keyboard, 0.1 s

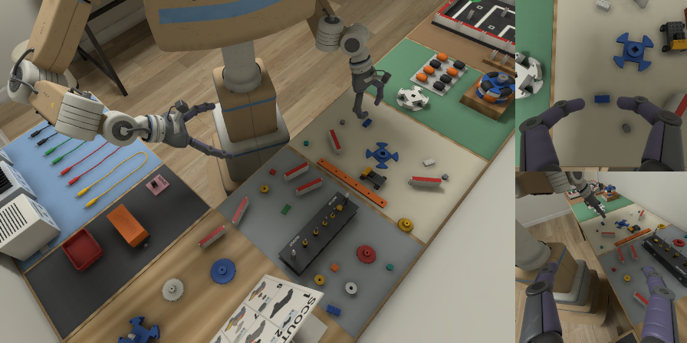R -144 626 504, 75 55 36, 34 16 -93, 126, tips 0 -74 146, 0 74 147. L 292 801 690, 33 89 -31, -69 0 -73, 43, tips 0 30 130, 0 -30 130. Base. Camera 865, -7 85 52, 100 8 0

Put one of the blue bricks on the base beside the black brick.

L> f11 w1
